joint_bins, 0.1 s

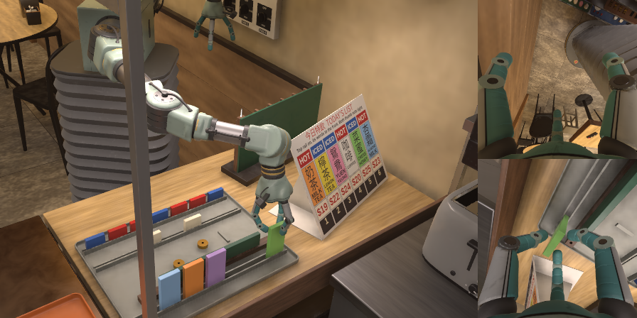R joints 77 56 -81 53 -129 90 21, 576 -581 104, 13 -14 -98, -64 74 -20, 37, tips 0 -26 146, 23 13 146, -23 13 146. L joints -25 130 35 142 -86 76 -45, 299 261 289, 0 0 -100, 0 -100 0, 142, tips 0 82 147, 71 -41 147, -71 -41 147. Torso joints 455. Base. Camera 525 -1626 974, -5 84 -54, 100 9 5

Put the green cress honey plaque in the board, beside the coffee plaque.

128 128 128 128 128 128 128 27 128 130 128 126 127 128 130 127 128 128 128 128 128 128 128 128 255 128 128 128 128 128 128 128 128 128 128 128 128 128
